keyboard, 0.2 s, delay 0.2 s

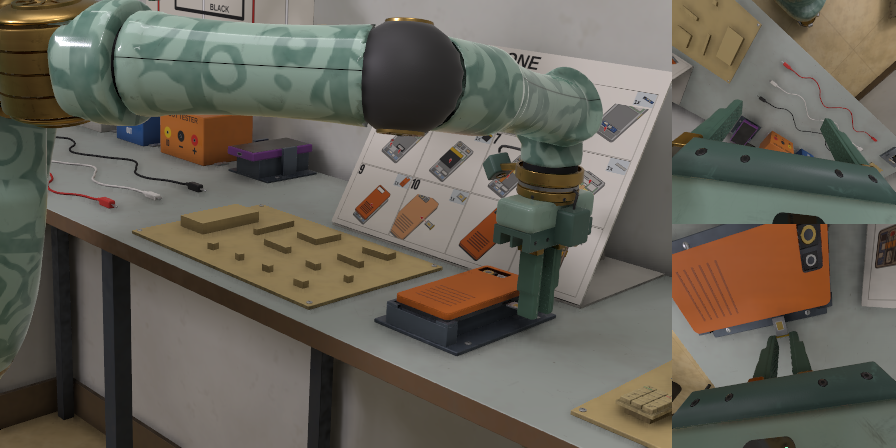R 231 396 1061, 0 100 0, 72 0 69, 17. L -306 122 1540, 1 100 0, -93 1 37, 110. Camera 429, 1 29 96, 100 -4 0

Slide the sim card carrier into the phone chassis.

R> a2 w3 x8
